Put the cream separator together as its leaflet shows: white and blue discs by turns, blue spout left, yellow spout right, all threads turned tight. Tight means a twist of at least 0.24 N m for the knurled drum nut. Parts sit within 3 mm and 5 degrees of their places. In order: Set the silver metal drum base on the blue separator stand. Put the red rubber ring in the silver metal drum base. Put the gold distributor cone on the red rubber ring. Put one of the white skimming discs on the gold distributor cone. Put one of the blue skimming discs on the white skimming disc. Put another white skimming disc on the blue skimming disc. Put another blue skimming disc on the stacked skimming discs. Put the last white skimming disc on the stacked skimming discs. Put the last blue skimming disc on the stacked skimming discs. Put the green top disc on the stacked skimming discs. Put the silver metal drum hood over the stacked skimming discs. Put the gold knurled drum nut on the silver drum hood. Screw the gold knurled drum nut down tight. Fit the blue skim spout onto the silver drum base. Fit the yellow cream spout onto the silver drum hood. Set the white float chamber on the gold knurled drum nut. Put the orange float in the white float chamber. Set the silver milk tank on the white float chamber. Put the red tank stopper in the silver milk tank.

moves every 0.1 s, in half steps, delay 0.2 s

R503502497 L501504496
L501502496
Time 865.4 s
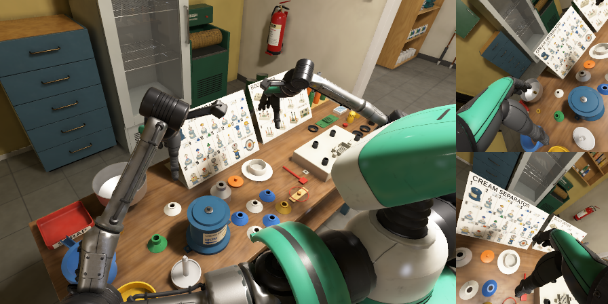C540 R545627449500600500464500593096t515488623i521606624m504606625r487607622l472604602e632611408 L473610369499600499537499407096t515512623i521394624m504394625r487393622l472396602e460612279

R497504493497500503500
R494506489494502509500e494502501
R490510481489502514500e500500500
R485514474484504519500e506500499
R481516467476506525500e508500500
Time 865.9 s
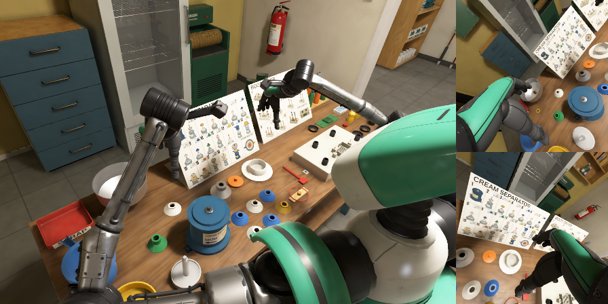C540 R544628448498600498465501594096t515488623i521606624m504606625r487607622l472604602e633611408 L473610369499600499537499407096t515512623i521394624m504394625r487393622l472396602e460612280

R478518460469510530500e510502500
R477518454460514534500e516502500
R477516446451518538500e523502499
R479512440442522540500e527502498
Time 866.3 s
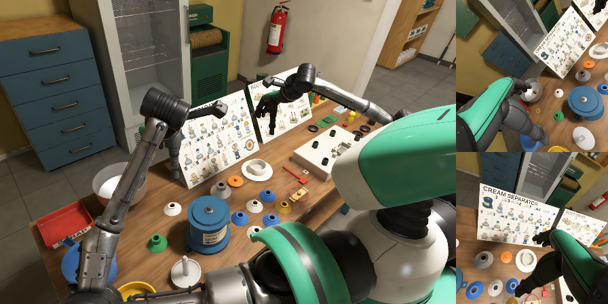C540 R539631442481597484468510594096t515488623i521606624m504606625r487607622l472604602e637610408 L473610369499600499537499407096t515512623i521394624m504394625r487393622l472396602e460612279

R479504438433528543500e527502498
R481494436425536543500e530502496
R486486442415542541500e532500495
R490478451403548540500e534502493
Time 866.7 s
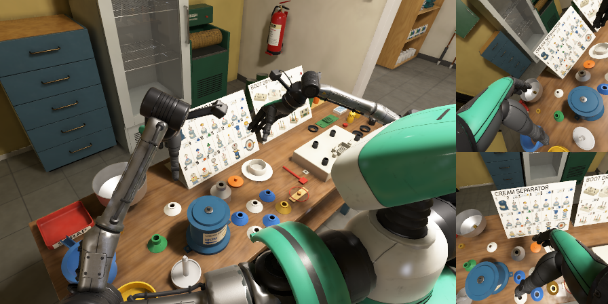C540 R533632430452576455475537589096t515488623i521606624m504606625r487607622l472604602e644609408 L473610369499600499537499407096t515512623i521394624m504394625r487393622l472396602e460612279

R496470464393554538500e537506492
R504464480386558534500e539508490
R512462501379562530500e539506488
R521468523371566527500e540508486
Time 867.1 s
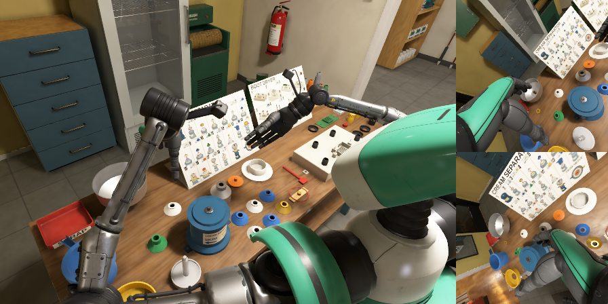C540 R529626420420523444483581557096t515488623i521606624m504606625r487607622l472604602e654609405 L473610369499600499537499407096t515512623i521394624m504394625r487393622l472396602e460612279

R529476543365568525500e540506484
R542492561361570525500e538510484
R552510571358570522500e536514484
R565528578358570522500e539514480
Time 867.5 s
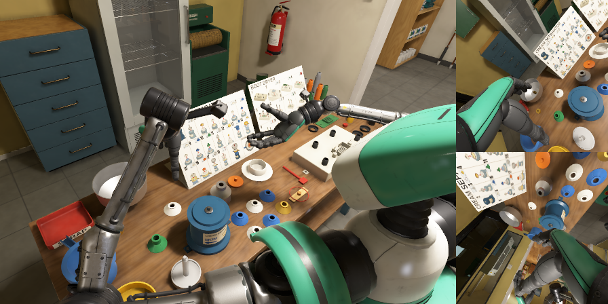C540 R532617425404472490474595483096t515488623i521606624m504606625r487607622l472604602e665608401 L473610369499600499537499407096t515512623i521394624m504394625r487393622l472396602e460612279

R573548576360568522500e531512482
R583568570364570523500
R588582556368568524500
R589592540372568523500
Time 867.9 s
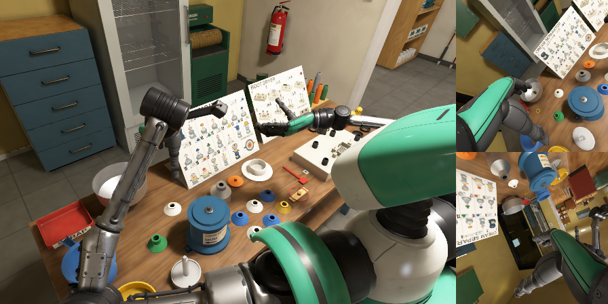C540 R544623444422485561439541432096t515488623i521606624m504606625r487607622l472604602e675609396 L473610369499600499537499407096t515512623i521394624m504394625r487393622l472396602e460612280

R589596526380566523500
R586596509389564520500
R583596496397560520500
R576590482408556516500
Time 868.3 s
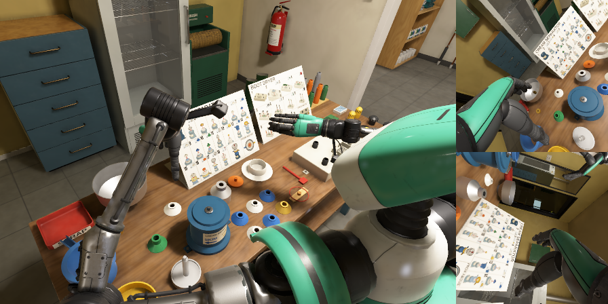C540 R563642454456542579410475464096t515488623i521606624m504606625r487607622l472604602e683611390 L473610369499600499537499407096t515512623i521394624m504394625r487393622l472396602e460612280

R565582474417552514500e508504492
R554572467428548511500e505496497
R546558467441540509500
R538550469452532506500
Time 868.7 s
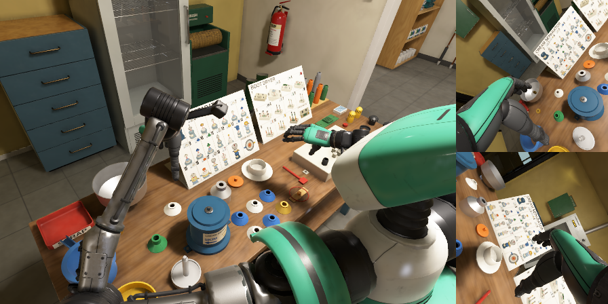C540 R579662451475583550412458524096t515488623i521606624m504606625r487607622l472604602e689613384 L473610369499600499537499407096t515512623i521394624m504394625r487393622l472396602e460612279

R528534475464526504500
R519524478475518503500
R511514486485510501500
hold
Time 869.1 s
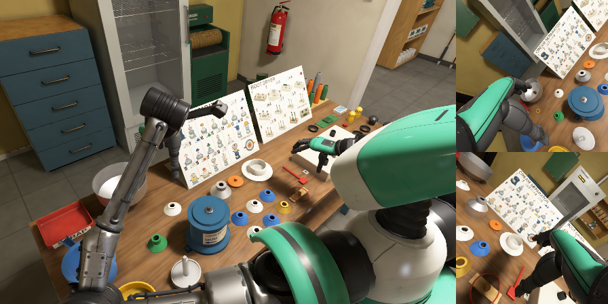C540 R587673444478595524425468558096t515488623i521606624m504606625r487607622l472604602e692614381 L473610369499600499537499407096t515512623i521394624m504394625r487393622l472396602e459612280

hold
hold
hold
hold
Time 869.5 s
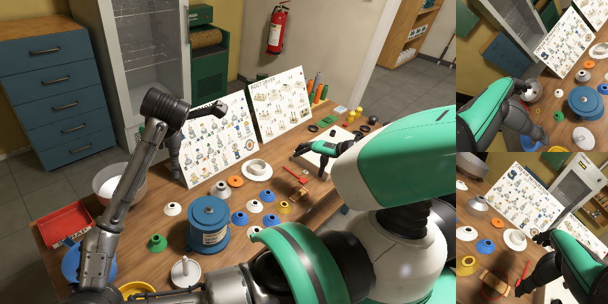C540 R589674442479596518428472563096t515488623i521606624m504606625r487607622l472604602e692614380 L473610369499600499537499407096t515512623i521394624m504394625r487393622l472396602e459612280

hold
R501502496
R501502494
hold
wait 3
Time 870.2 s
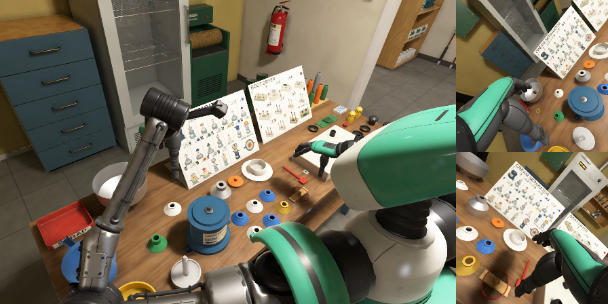C540 R589674442479596519428472563096t515488623i521606624m504606625r487607622l472604602e692614380 L473610369499600499537499407096t515512623i521394624m504394625r487393622l472396602e459612280

Lr500504501
Li501500500m501500500r500524499l501512505
Li502500500m502500500r501558481l504543504
Li502500500r502559455l507562480
Lr503536450l505549456
Lr501510469l502520458
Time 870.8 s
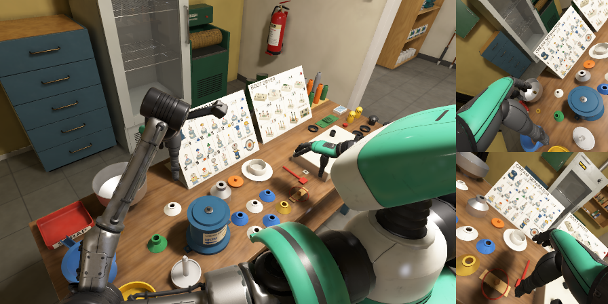C540 R589674442479596519428472563096t515488623i521606624m504606625r487607622l472604602e692614380 L473610369499600499537499407096t515512623i522395624m505394625r487424619l473414609e459612280

Lr501501490l500501477
Lr500500498l501500495
R498504498496498501500t500504501i500497501m500496500r500496500l500497502 L502510492500504500500t500496501i501507501m500504500r500499495l501500497
R491514502485494505500t500509501i500491501m500490500r500491500l500493504 L506534481500518500500t500491501i501513501m500509500r500499496
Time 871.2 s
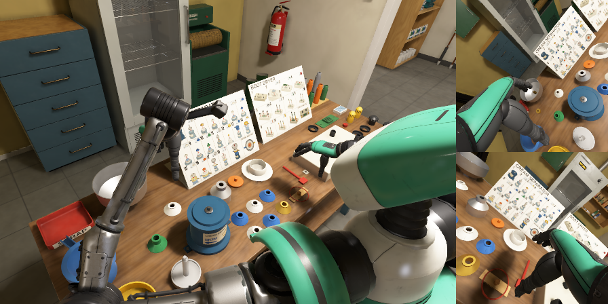C540 R589674442479596519427472563096t515488623i521606624m504606625r487607622l472604602e692614380 L473610369499600499537499407096t515512623i523394624m506394625r490461571l478461563e459612280

R484526507474488508500t500511501i500489501m500488500r500488500l500491504 L508560471502532500500t500489501i500514501m500512500l500499498
R482534506467486509500t500513500i500488500m500488500r500488500l501491504 L509574467502540500500t500487500i500512500m500512500
R484538509467488511500t500512500i500489500m500488500r500488500l501492503 L511578468502540498500t500488500i500511500m500512500
R484542509467490511500t500512500i500489500m500488500r500488500l500491502 L511580470502540498500t500488500i500511500m500512500
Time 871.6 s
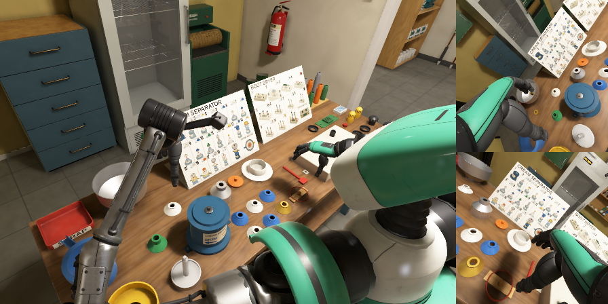C540 R587677443476597508425476562085t515497624i521596626m504597625r488598622l472598606e690613383 L474616367499600499526499403084t515504624i524407626m506402625r490460567l479461560e463609269

R484546509467490509500t500513500i500489500m500488500r500488500l500488501 L510582472502540498500t500487500i500511500m500512500
R484546507465490509500t500512500i500489500m500488500r500488500l500487500e445536545 L510580474502542500500t500488500i500510500m500512500
R487546505465492511500t500510500i500488500m500488500r500488500l500488500e444544541 L510580474500542500500t500491500i500506500m500505500
R487544505465492511500t500509500i500488500m500488500r500488500l500487500e440548538 L510580474500540500500t500498500m500505500
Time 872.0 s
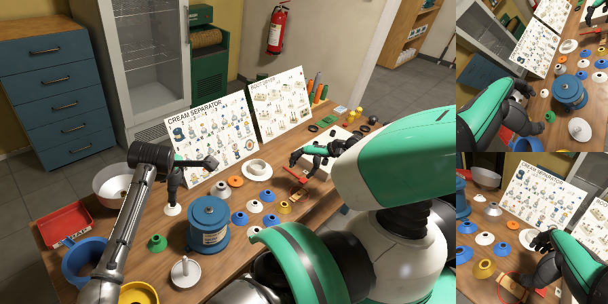C540 R583685444470594484422485560055t515512624i521582626m504582625r488582622l472585609e683615390 L477632362499600500498500400054t515488624i524421626m506418625r490460566l479461560e473602253

R491548504465492509500t500509500i500488500m500489500r500489500l500489500 L508582473500540498500t500498500m500503500
R493548505465492509500t500509500i500494500m500495500r500495500l500495500 L508582473500540500500i500502500r500500499l500500499e482520518
R496544501470494508500t500503500i500496500m500497500r500497500l500498500e439562525 L508582475500540500500t500501500i500501500l501500500
R498526498481498504500t500501500l500499500 L507582477500540500500t500499500i500499500
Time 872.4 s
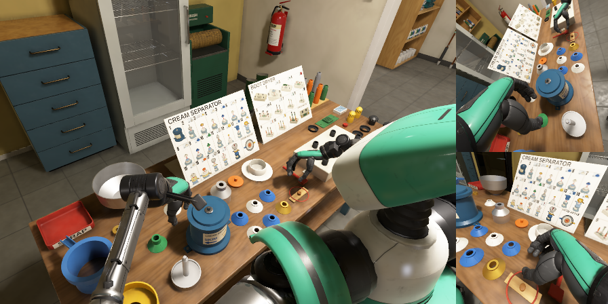C540 R580694445466585459419495558028t515524625i521567626m504567625r488567622l472568609e674623396 L479648358500600500470500405039t515481624i524427626m506426625r490460566l479461560e476601249

R501510496t500503499i500496499m500497499 L507582479500540500500i500499500
Rt500502500i500499500m500499500 L509582479500542500500
Rt500502500 L508580481500540500500
L505580487500536500500
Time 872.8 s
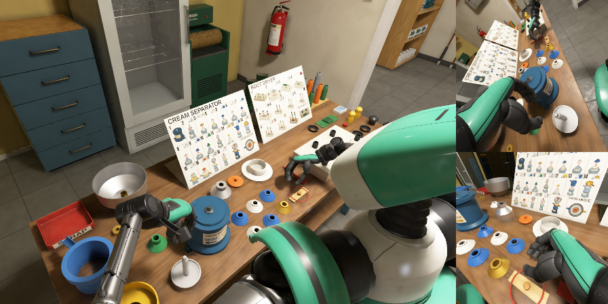C540 R580699445464576446417500556019t515529624i521563626m504563625r488564622l472566609e669630398 L480664354500600500445500417038t515480624i524427626m506427625r490460566l479461560e475604250

Ri500501500 L502568492500528500500
L501540494500516500500
hold
L501500496
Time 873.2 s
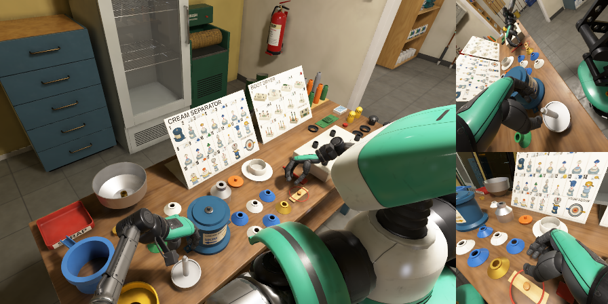C540 R579699445464577447417500556017t515531624i521563626m504563625r488564622l472566609e669630398 L481679352501600500426500433037t515479624i524427626m506427625r490460566l479461560e470607256

hold
hold
hold
L501502496
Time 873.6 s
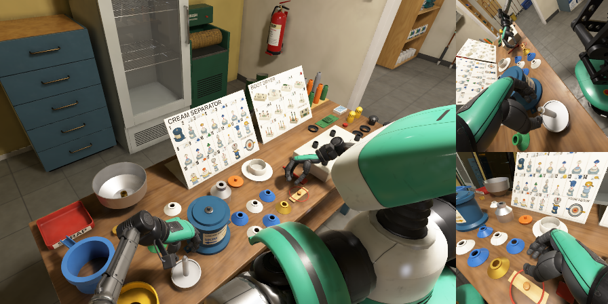C540 R580699445464577447417500556018t515530624i521563626m504563625r488564622l472566609e669630398 L481681352501600500424500435037t515479624i524427626m506427625r490460566l479461560e469607256

hold
hold
L499502496
hold
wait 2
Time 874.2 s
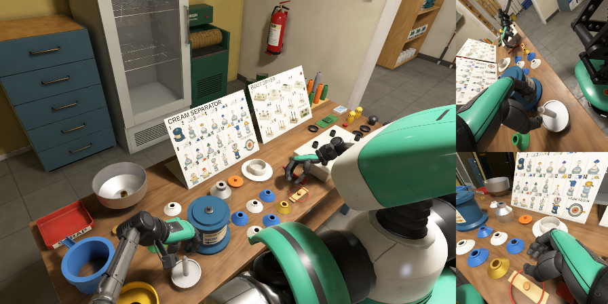C540 R580699445464577447417500556018t515530624i521563626m504563625r488564622l472566609e669630398 L481681351501600500424500435037t515479624i524427626m506427625r490460566l479461560e469607256

Rt500498501i500503501m500499499
Rt499487502i499515502m500489490r500493496l501498499
Rt500476502i497530501m501480472r502478480l505484492
Rt500465499i496534498m502485461r502476461l507474475
Rt501473498i496523497m502494463r503486458l505477459
Rt500481496i497513496m501500479r501499471l502491462
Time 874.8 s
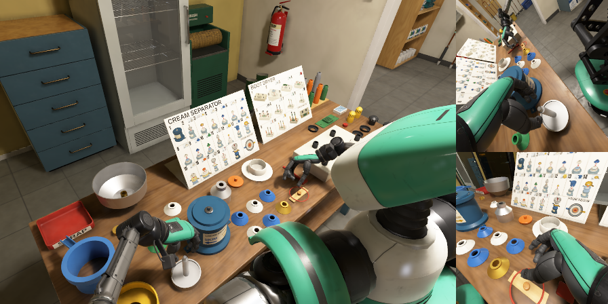C540 R580699445464577447417500556038t515513627i519587628m505546605r488547608l475554604e669630398 L481681351501600500424500435037t515479624i524427626m506427625r490460566l479461560e470607256

Rm500499491r500503487
Rm500499497r500499494l501500494
Rr500499495l500500498
Rr500499497
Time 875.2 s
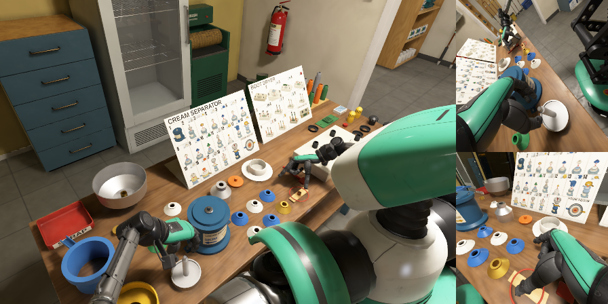C540 R580699445464577447417500556069t515489623i515602625m506543575r490541570l479539561e669630398 L481681351501600500424500435037t515479624i524427626m506427625r490460566l479461560e470607256

hold
Rr500501499
Rt500508501i500498500 L501504496t500497500i500504500m500503500
Rt500514501i500492500 L501524496t500495500i500506500m500505500
Rt500516501i500490500 L501546496t500495500i500506500m500505500
Rt500514500 L501556496t500496500i500506500m500505500
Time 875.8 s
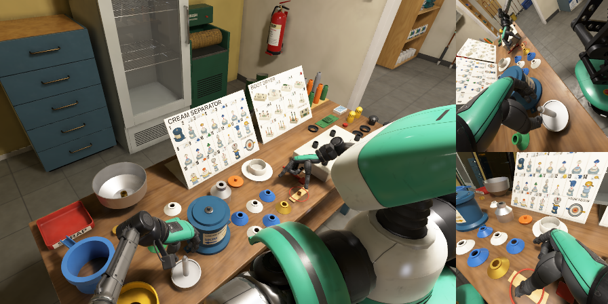C540 R580699445464577447417500556067t515490623i515600626m506543574r490540566l478539560e669630398 L481681351501600500424500435036t515479624i524428626m506428625r490460566l479461560e469607256

Rt500514500i500492499 L500548498t500496500i500506500m500505500
Rt500513500i500489500 L501536496t500496500i500506500m500505500
Rt500512500i500488500 L501522496t500495500i500506500m500505500
Rt500510500i500488500 L501510496t499495500i500506500m501505500
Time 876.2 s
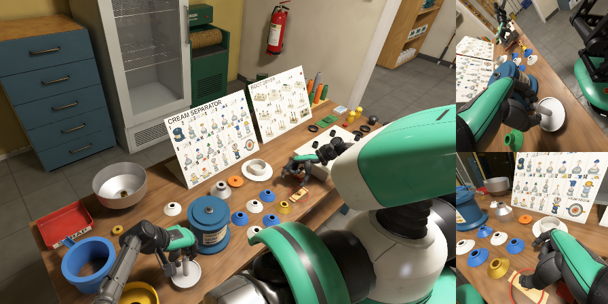C540 R579699445464577447417501556042t515509624i515589625m506543574r490541566l478539560e669630398 L481690351501600500424501434023t515473624i524436626m506434625r490460566l479461560e468608259

Rt500508500i500488500 Lt499496500i500501499m501505500
Rt500508500i500488500 Lt500495500m500505500
Ri500493500 Lt500497499i499504499m500501499
Rt500503499i500495499m500500499r500500499l500501499 Lt501493498i499507499m499503498r500500499l500500499
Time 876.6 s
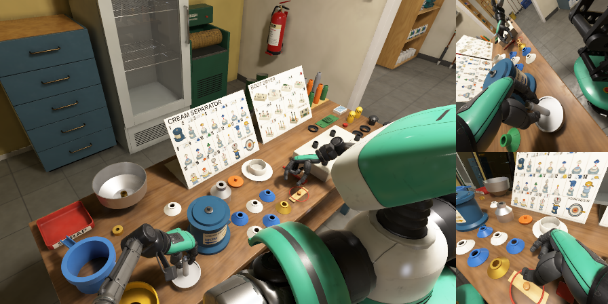C540 R580699445464577447417500556021t515522624i516573626m506543574r490541566l478539560e669630398 L481693351501600500424500435013t515469625i524441626m507440626r490460566l479461560e467609260

Rt500499500i500498500m500501500r500499500 Lt501492497i499508498r500500497l500500497
Rt500500501 Lt501491497i499507498m500504498
Rt500503500i500497499m500501500r499500500 Lr500500497l501500497
Rt500501500i500498500 L500496498r500500497
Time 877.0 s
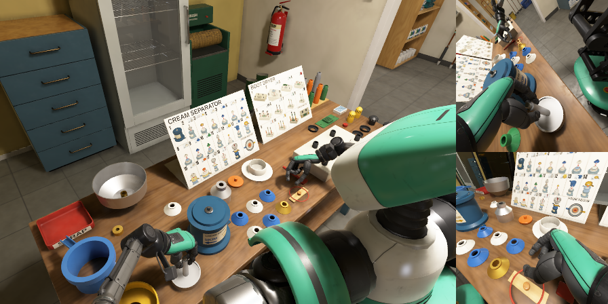C540 R580699445464577447417500556012t515527624i516565625m506543574r490540566l478539559e669630398 L481693351501600500424500435011t515468624i524443626m506441625r490460565l479461558e467609260

Rt500502500 L500488498t501491498l500500498
Rt500505499i500496499m500499499r500500499 L500468498r500500497l500500498
Rt500501500i500499500m500499501r501500500 L501448496t501490497m500504498l500500498
Rt500501500i500501500 L502428498t501489497r500499497l500499498
